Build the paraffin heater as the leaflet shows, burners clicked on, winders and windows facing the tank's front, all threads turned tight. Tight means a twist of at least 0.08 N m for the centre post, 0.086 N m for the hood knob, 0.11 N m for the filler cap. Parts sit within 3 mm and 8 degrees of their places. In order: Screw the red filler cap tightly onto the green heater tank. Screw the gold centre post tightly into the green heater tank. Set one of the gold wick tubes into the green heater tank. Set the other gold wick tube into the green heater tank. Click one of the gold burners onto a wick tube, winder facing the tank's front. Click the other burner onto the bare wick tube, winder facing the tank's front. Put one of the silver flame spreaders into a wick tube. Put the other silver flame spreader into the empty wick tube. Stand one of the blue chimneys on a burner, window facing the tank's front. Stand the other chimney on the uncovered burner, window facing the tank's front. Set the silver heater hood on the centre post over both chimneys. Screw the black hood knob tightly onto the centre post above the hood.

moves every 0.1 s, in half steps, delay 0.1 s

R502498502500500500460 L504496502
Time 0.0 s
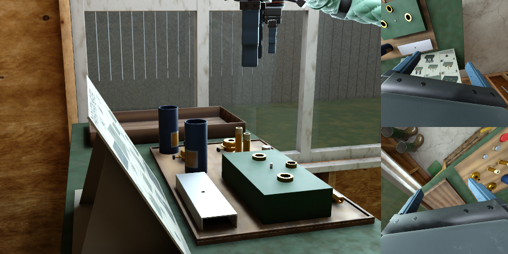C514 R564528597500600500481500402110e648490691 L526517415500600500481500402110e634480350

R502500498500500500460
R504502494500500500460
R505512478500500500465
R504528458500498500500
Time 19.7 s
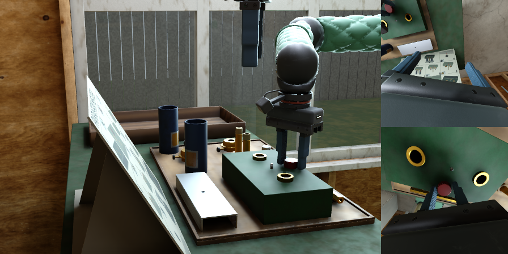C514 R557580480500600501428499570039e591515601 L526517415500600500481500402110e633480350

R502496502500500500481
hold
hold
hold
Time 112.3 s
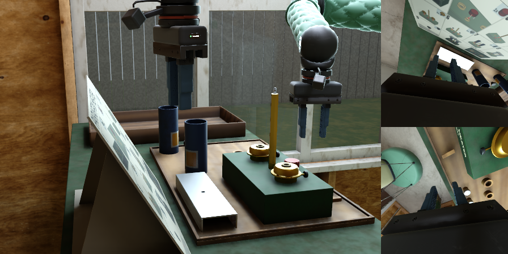C514 R574573513500600499400500496038e602494634 L498538433500600500455500589029e608486368

R429534561500504500500e507528522
R438530547
R456520534502502500500
R477510521
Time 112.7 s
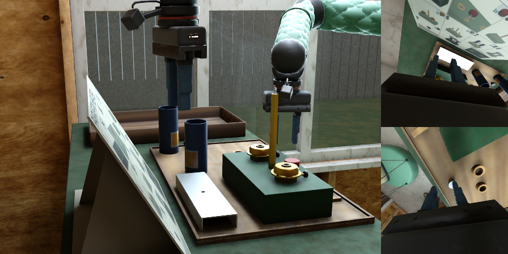C514 R560581526500600499400500499038e605498642 L498538433500600500455500589029e609486368

R490500508
R500498502500500502500
hold
hold
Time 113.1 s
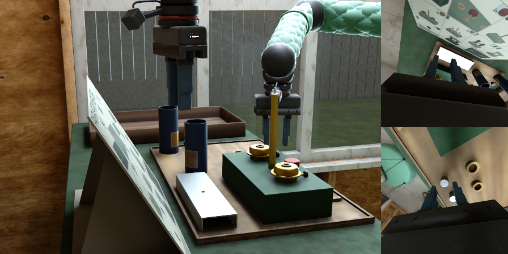C514 R557583529500600500400500500038e605500643 L498538433500600500455500589029e609486368

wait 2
R502500502
R502504502
R502514500
R502522500
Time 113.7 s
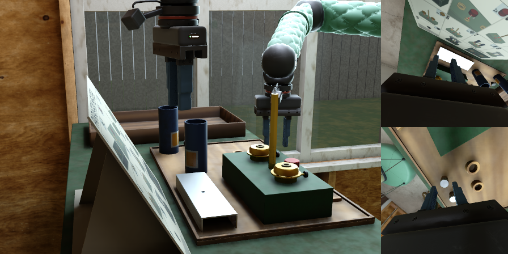C514 R557584529500600500400500500038e605500643 L498538433500600500455500589029e609486368

R502526500
R502524500
R502516502
R502508502
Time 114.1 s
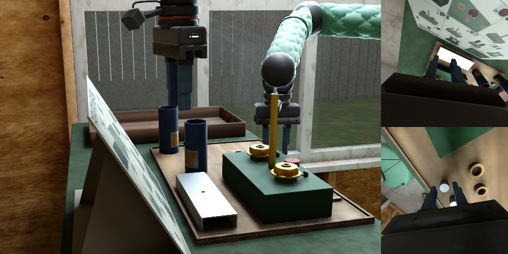C514 R557590529500600500400500500038e605503642 L498538433500600500455500589029e609486368

hold
hold
R502496502500500500479
hold
hold
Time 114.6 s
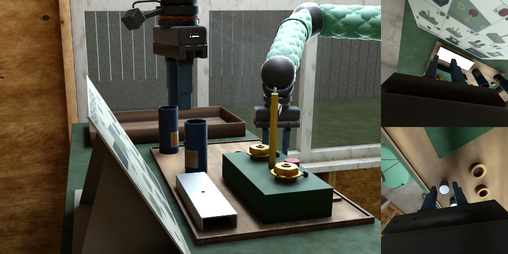C514 R557591529500600500400500500038e605504642 L498538433500600500455500589029e609486368

hold
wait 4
R502494500
R502486500
R502468498500502502500
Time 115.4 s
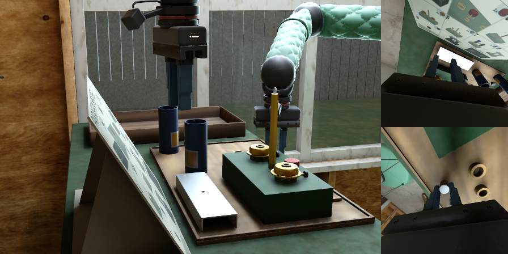C514 R557591529500600500400500500023e605504642 L498538433500600500455500589029e609486368

R500452496500504502500
R493434482500508500500
R488426463500514500500e484468459
R477424441500520500500e475466435
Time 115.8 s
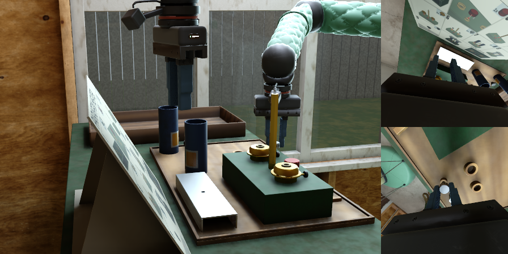C514 R556581527500600500400500503023e605499641 L498538433500600500455500589029e609486368

R469430425500522500500
R464436412500522500500
R464448408500518500500
R468470416500514502500
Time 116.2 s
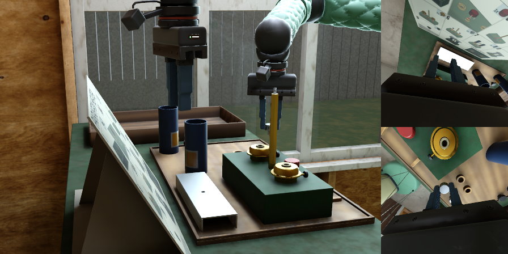C514 R549566511500600500402500519023e599491626 L498538433500600501455500589029e609486368

R473490431498508502500
R482506455498504502500
R489512475
R496512490
